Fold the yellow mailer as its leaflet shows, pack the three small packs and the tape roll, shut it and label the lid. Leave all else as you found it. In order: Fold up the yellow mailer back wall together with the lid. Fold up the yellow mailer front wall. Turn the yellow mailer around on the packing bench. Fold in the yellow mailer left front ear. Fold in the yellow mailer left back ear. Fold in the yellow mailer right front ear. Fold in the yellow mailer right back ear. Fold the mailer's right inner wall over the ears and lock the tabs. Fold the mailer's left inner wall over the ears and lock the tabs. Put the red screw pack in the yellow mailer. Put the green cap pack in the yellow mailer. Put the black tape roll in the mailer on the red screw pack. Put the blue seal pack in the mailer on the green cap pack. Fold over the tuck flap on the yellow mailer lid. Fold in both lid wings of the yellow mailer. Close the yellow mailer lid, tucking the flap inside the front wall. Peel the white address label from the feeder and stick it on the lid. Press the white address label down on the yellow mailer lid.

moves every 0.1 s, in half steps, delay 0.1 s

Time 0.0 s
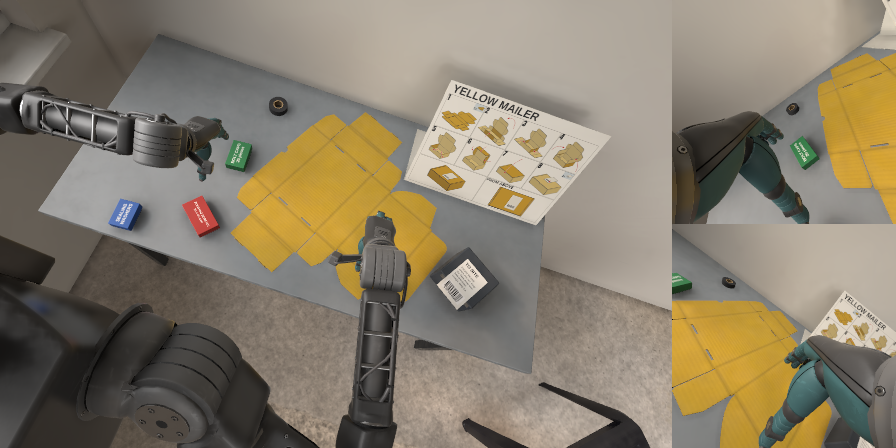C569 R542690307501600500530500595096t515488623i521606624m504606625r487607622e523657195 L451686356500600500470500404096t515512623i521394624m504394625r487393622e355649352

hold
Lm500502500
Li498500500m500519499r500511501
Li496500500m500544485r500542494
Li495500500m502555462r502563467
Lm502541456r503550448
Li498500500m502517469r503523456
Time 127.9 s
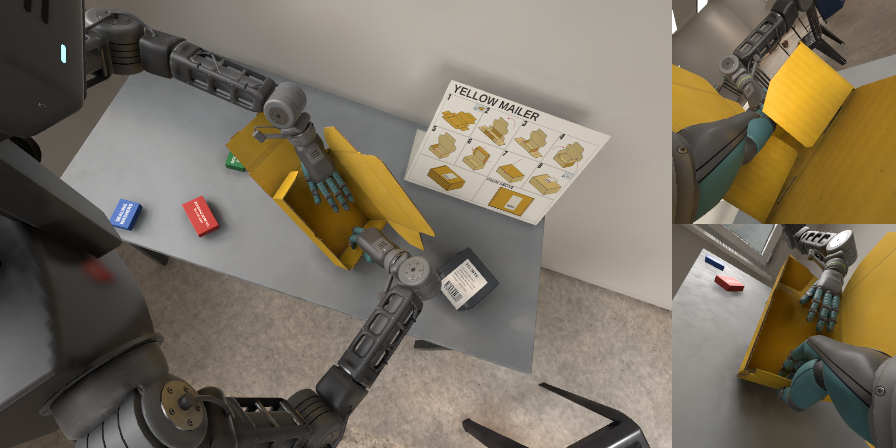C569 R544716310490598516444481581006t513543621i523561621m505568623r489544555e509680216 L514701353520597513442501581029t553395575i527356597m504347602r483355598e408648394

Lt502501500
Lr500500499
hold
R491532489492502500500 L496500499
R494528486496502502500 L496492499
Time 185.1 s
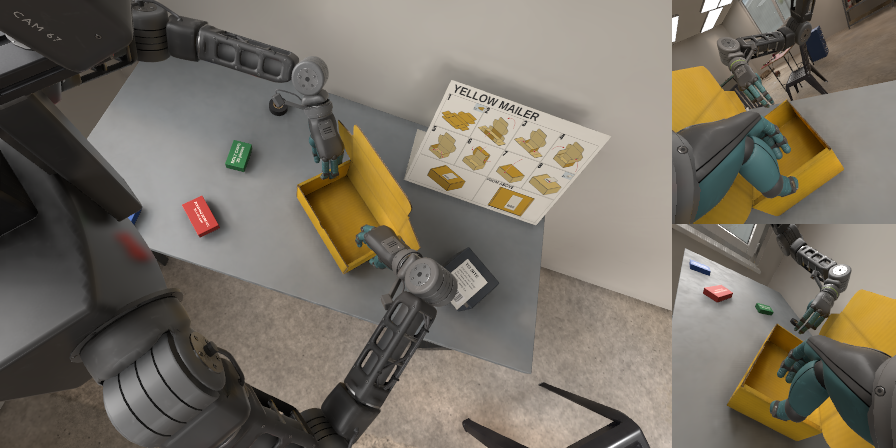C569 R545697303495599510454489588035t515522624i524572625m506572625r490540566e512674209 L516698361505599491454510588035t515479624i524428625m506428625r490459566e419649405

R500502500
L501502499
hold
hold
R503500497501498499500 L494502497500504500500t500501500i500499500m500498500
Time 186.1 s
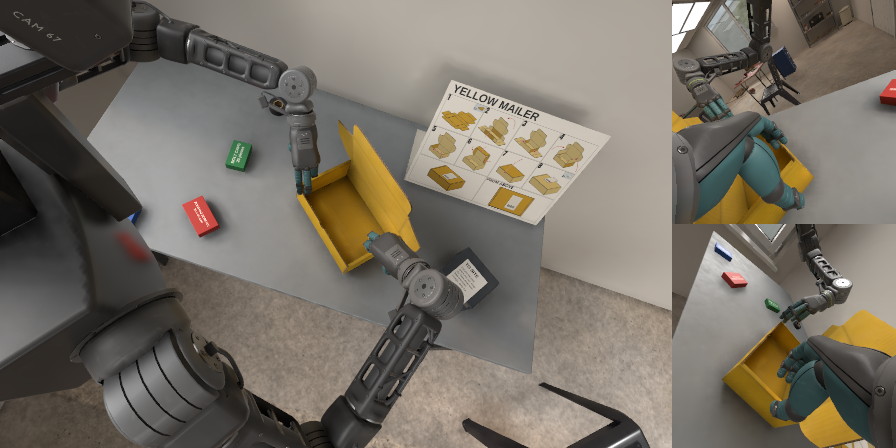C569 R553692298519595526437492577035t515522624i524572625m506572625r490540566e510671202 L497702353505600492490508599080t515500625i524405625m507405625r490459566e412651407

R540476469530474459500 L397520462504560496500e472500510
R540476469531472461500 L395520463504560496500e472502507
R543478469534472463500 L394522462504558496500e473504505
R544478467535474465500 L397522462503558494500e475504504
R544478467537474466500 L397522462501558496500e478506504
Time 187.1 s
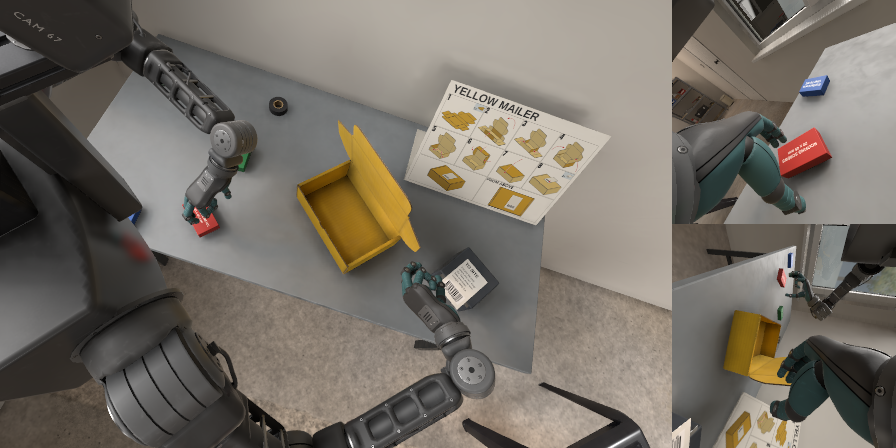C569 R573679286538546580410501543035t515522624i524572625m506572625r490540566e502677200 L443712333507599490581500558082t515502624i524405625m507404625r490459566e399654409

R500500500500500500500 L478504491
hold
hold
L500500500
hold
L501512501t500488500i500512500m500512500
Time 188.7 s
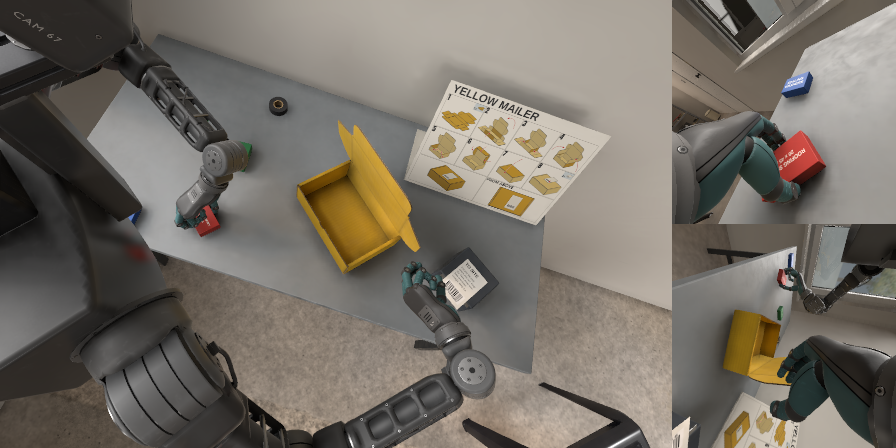C569 R573679286538546580410501543035t515522624i524572625m506572625r490540566e502677200 L440722332507599490585500553051t515486625i523420625m506420625r490459563e398658407

L500474500r500500497e503484508
L500450500r500500497
L499430501t501482497r500500497
L500438500
L500466500m499509498r500499497
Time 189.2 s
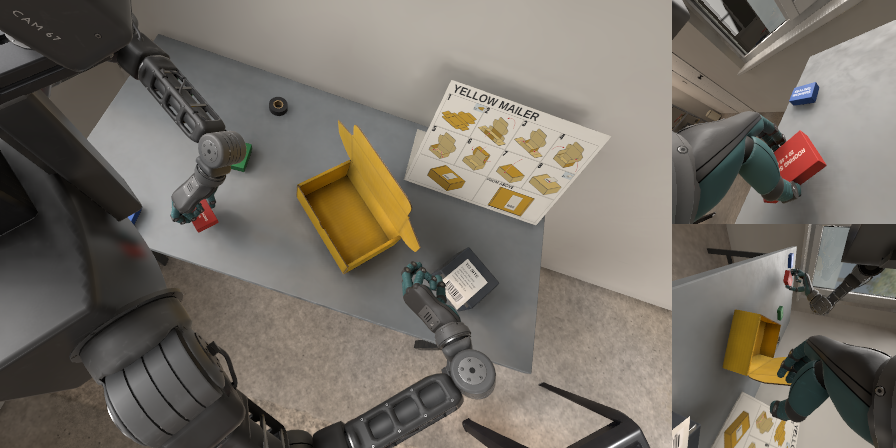C569 R573679287538546580410501543035t515522624i524572625m506572625r490540566e502676200 L440711332507599490584500554050t516487625i523421625m507421626r490459559e399653409

hold
hold
Lt500482497r499499499
L524494500500490500500
L569488502500472500500
L603480503500458500500
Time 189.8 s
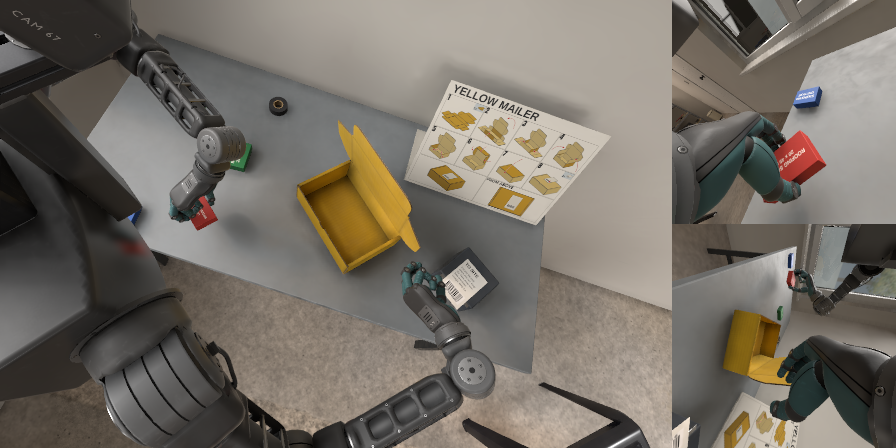C569 R572680286538546580410501543035t515522624i524572625m506572625r490540566e502676200 L443709332507599490582500558050t515486625i523421625m506421626r489458556e401653409

L613474501500452500500
L612468500500450500500
L609466497499450499500e545492490
L609466497499452499500e546490488
L610466496500452500500e548490487
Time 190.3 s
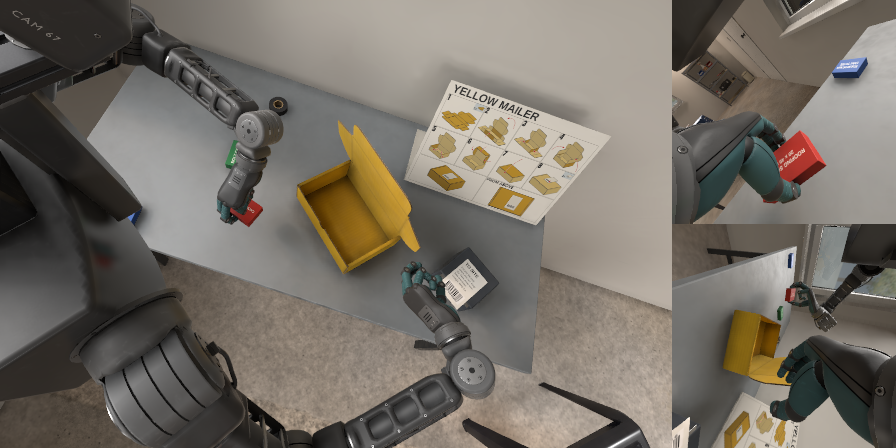C569 R572679286539546580410501543035t515522624i524572625m506572625r490540566e502676200 L473702333510599494550500587050t515486624i523421625m506421626r489458556e413652406

L609466494500450500500
L609470492501450499500
L611476489501450499500
L614482486500448497500
L613492484500446497500
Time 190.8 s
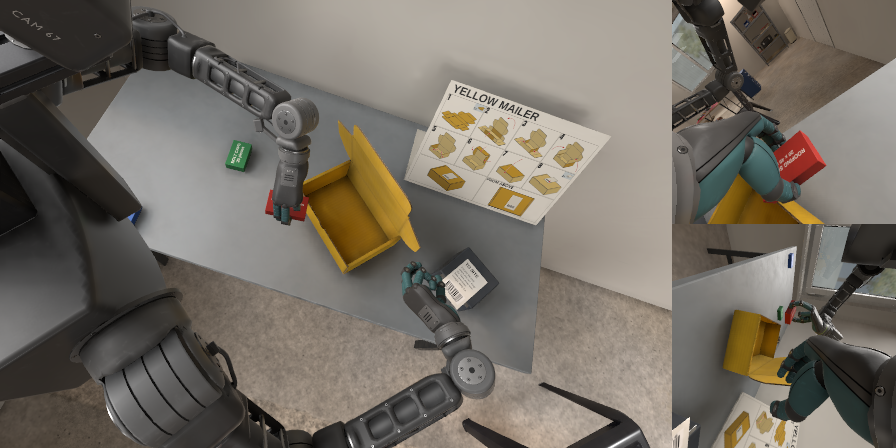C569 R572679286539546580410501543035t515522624i524572625m506572625r490540566e502676200 L502695331511599499507500600050t515486624i523421625m506421626r489458556e427651399

L611504483500446500500
L611518480500448500500e556496457
L608532477500450497500
L594548478501456499500t499482497i500509499r500499500
L571564482501464499500
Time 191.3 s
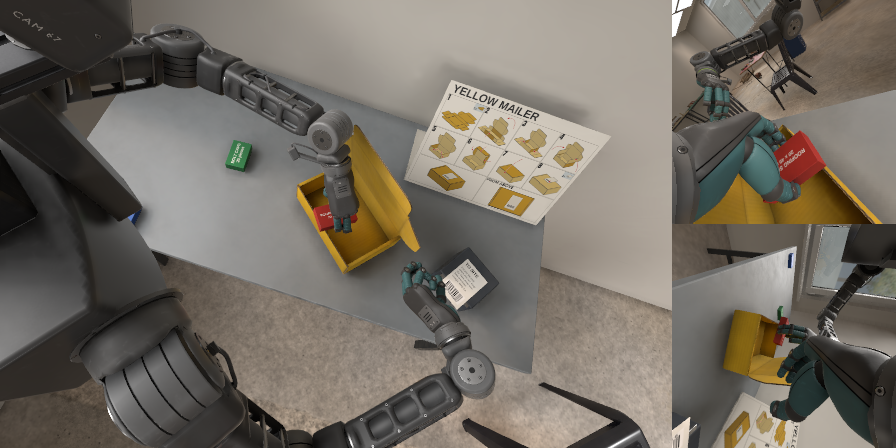C569 R573679286539546580410501543035t515522624i524572625m506572625r490540566e502676200 L530699327511599504461500592050t515486624i523421625m506421626r489458556e441651387

L546578488501476499500
L518588495
L503580500
L497560500501500499500
L500532500
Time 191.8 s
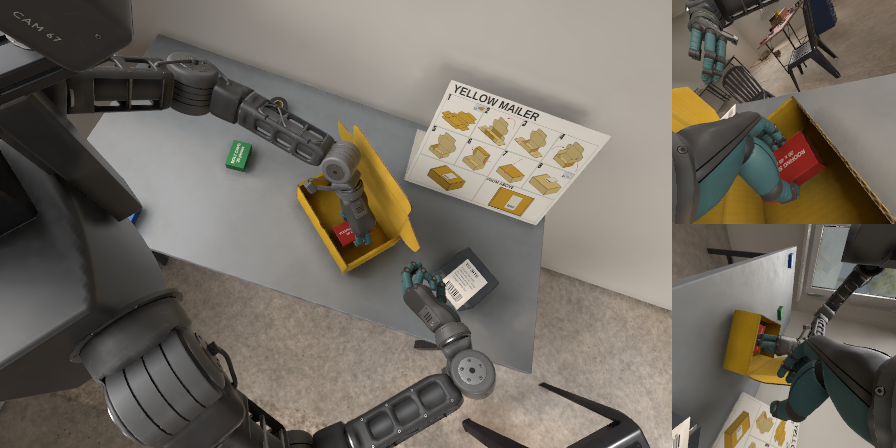C569 R572679286538546580410501543035t515522624i524572625m506572625r490540566e502676200 L538719325510599506448500586050t514487624i524421625m506421626r489457556e443658379

L500512500
Lt502482497m500509497
hold
hold
hold
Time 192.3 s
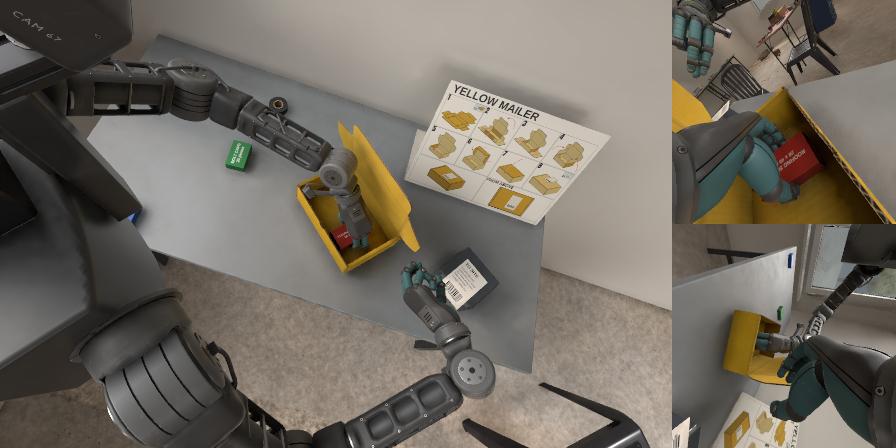C569 R572679286538546580410501543035t515522624i524572625m506572625r490540566e502676200 L538722325510599506448500586050t514487624i524421625m506421625r489457556e443659378

hold
L501496501
hold
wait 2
L500502500t501491499i500504499m500505499
L500504500t500501500i500501500m500501500
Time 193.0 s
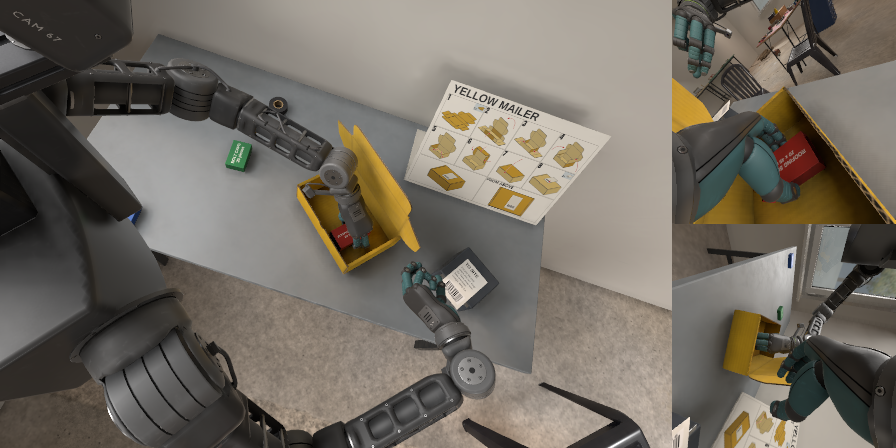C569 R573679286538546580410501543035t515522624i524572625m506572625r490540566e502676200 L538722325510599506448500586051t515487624i524421625m506421625r489457556e443659378

Lt500502500i500498500m500498500
L501496499t500503500i500496500m500496500
L501486499t500509500i500489500m500489500r500501502e502488507
L500474497t500513500i500487500m500487500r500501505
L500460497t500509500m500491500
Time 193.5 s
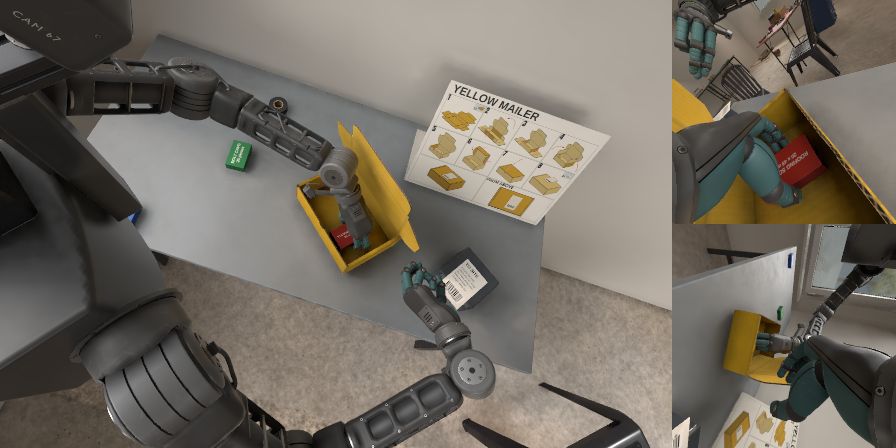C569 R573679286539546580410501543035t515522624i524572625m506572625r490540566e502676200 L539719324510599506448500586071t515497625i524410626m507411625r489458558e443657379

L500448497t500503500r500501505
L500432497i500499500r501501505
L500426500r501501504
L501448501r500501503
hold
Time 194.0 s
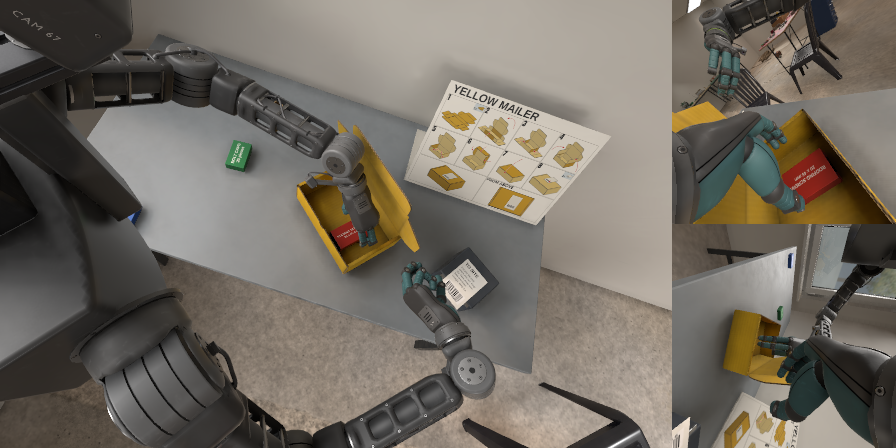C569 R573679286538546580410501543035t515522624i524572625m506572625r490540566e502676200 L539704324511599506448500586078t515500624i524406625m507407625r490459565e444652383

L499500499
hold
L497500506
L479494535500494500500
L459488565499488501500e450494560
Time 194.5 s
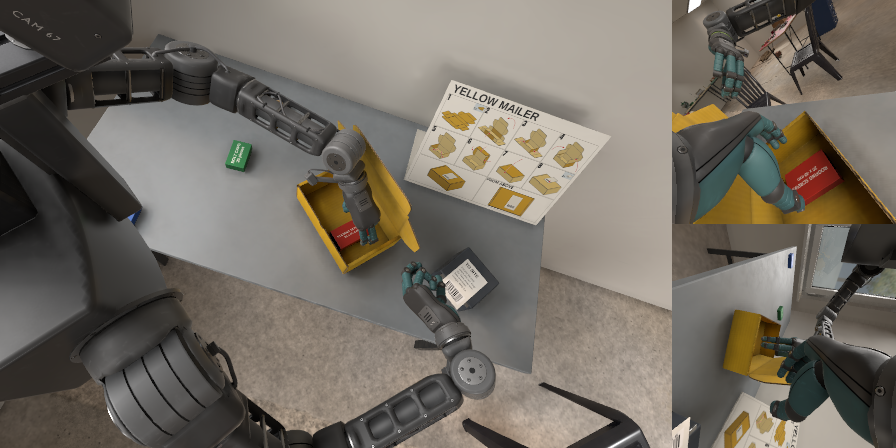C569 R573679286539546580410501543035t515522624i524572625m506572625r490540566e502676200 L537703326510599506447500585078t515500624i524406625m507407625r490460566e442652385

L447484584499484501500e435492570
L447482587499484501500e432492565
L447484584497484503500e429492559
L448484583497484503500
L447484584497484503500
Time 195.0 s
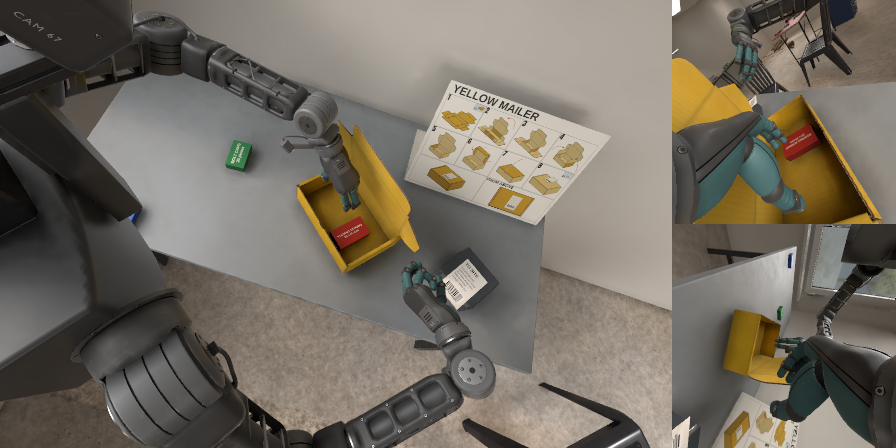C569 R573679286538546580410501543035t515522624i524572625m506572625r490540566e502677200 L523699348508599506435501576078t515500624i524406625m507407625r490460566e424650402

L448484586499484501500
L450484584499486501500
L448484583497486500500
L448484583496484502500
L449486578497486503500e430476525
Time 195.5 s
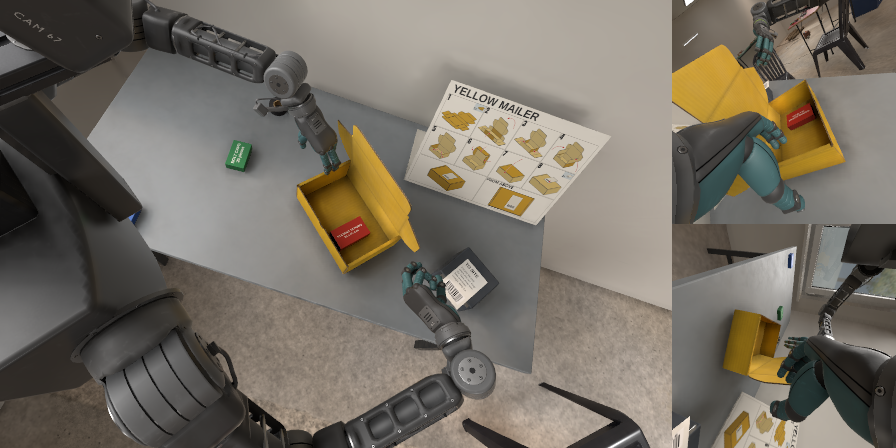C569 R573679286538546580410501543035t515522624i524572625m506572625r490540566e502677200 L509694370507600505425502566078t515500624i524406625m507407625r490460566e404647411

L469490551499490501500
hold
L500500500
hold
B499499500
